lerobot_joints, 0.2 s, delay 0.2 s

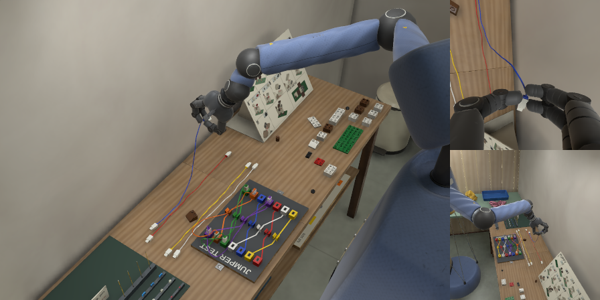R joints 85 50 -99 101 -52 -32 129, 920 -304 254, 58 1 -81, 81 5 58, 4, tips 0 -16 159, 15 9 158, -15 13 161. Torso joints 843. Base. Camera -80 654 1445, 49 -53 -69, -73 -68 -1
{"j1.pos": 84.8, "j2.pos": 50.3, "j3.pos": -98.6, "j4.pos": 101.3, "j5.pos": -51.9, "j6.pos": -31.8, "j7.pos": 128.9, "grip.pos": 3, "thumb_x.pos": 0.0, "thumb_y.pos": -15.7, "thumb_z.pos": 158.8, "index_x.pos": 15.2, "index_y.pos": 8.8, "index_z.pos": 158.1, "middle_x.pos": -15.2, "middle_y.pos": 13.4, "middle_z.pos": 161.2, "t1.pos": 843.0, "forward.pos": 0.0, "left.pos": 0.0, "turn_left.pos": 0.0}

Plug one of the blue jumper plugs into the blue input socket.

{"j1.pos": 78.5, "j2.pos": 52.3, "j3.pos": -98.2, "j4.pos": 115.2, "j5.pos": -27.5, "j6.pos": -54.8, "j7.pos": 130.0, "grip.pos": 0, "thumb_x.pos": 0.0, "thumb_y.pos": -12.7, "thumb_z.pos": 156.8, "index_x.pos": 15.2, "index_y.pos": 8.8, "index_z.pos": 159.1, "middle_x.pos": -15.2, "middle_y.pos": 6.4, "middle_z.pos": 158.3, "t1.pos": 844.6, "forward.pos": 0.0, "left.pos": -0.1, "turn_left.pos": 0.0}
